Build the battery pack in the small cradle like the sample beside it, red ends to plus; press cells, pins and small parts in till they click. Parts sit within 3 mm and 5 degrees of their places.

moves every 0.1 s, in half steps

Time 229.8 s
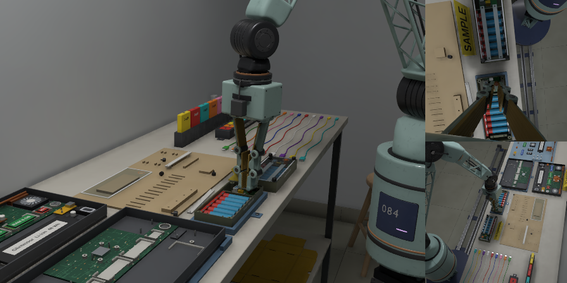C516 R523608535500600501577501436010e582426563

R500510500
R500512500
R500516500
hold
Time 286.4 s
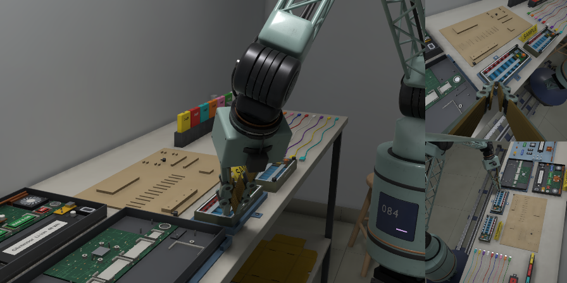C516 R510604488488585550596498527010e579453512

R506510494501498504500
R503510497
R501508499500500500500
R500506500
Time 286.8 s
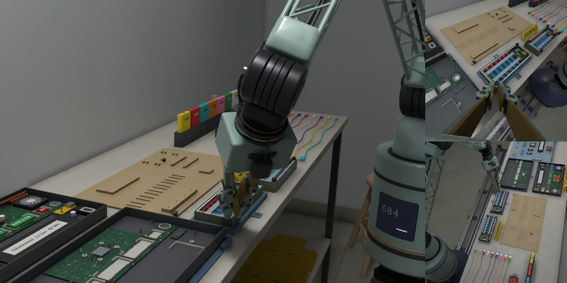C516 R511606488486585551596499527010e580454510

R500506500
hold
R500502500
hold
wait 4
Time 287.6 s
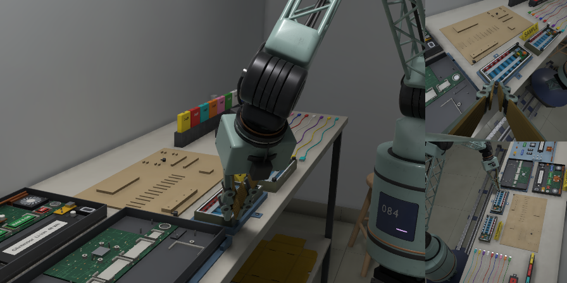C516 R511606488486585551596499527010e579454510

R500508500499500501500
R500514500
R500514500499498501500
R500510500
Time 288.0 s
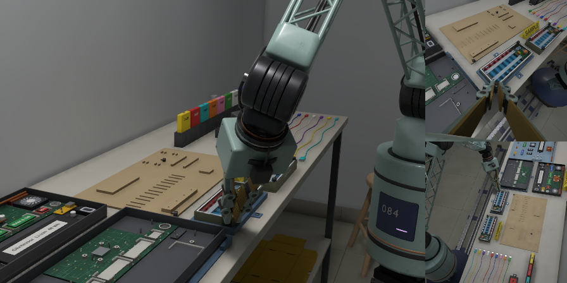C516 R511608488485585551596500527010e579455509

R500508500
R499508501
hold
hold
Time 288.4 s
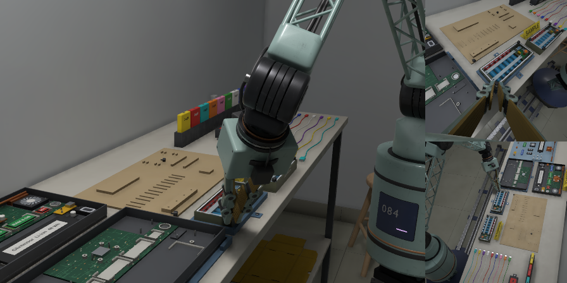C516 R511608488485585551596501528010e579455509

R499512501
R499518501
R499520501
R500520503
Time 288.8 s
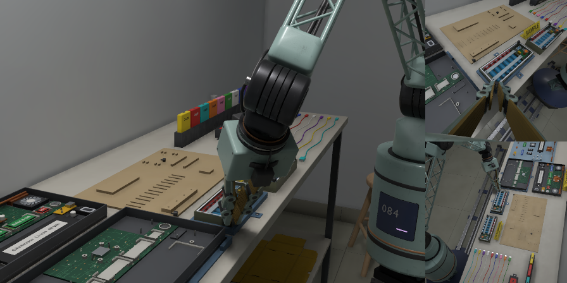C516 R511609488485584551596501528010e579455508

R499520504
R499520504
hold
hold
R499512501
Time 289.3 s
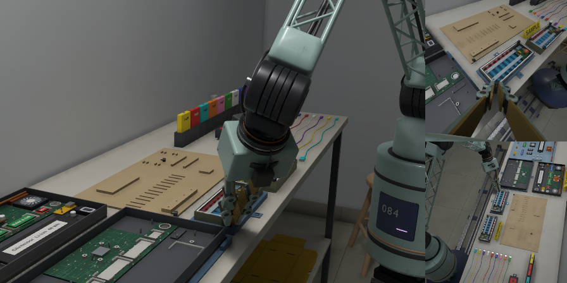C516 R511609488484585551596501528010e579455508

R499504501
R500498500
R500492500
hold
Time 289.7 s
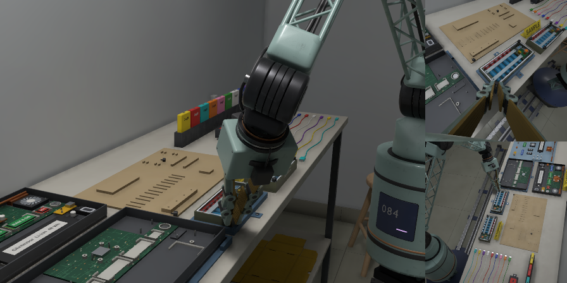C516 R511609488485585550596501528010e579454509

hold
hold
hold
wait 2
R499496499
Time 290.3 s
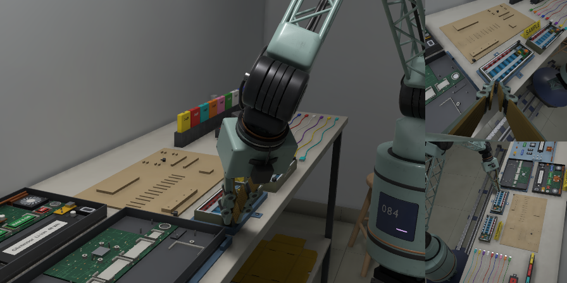C516 R511609488485585550596501528010e579454510

hold
hold
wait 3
R501498499500500500510
R501498499500500500506
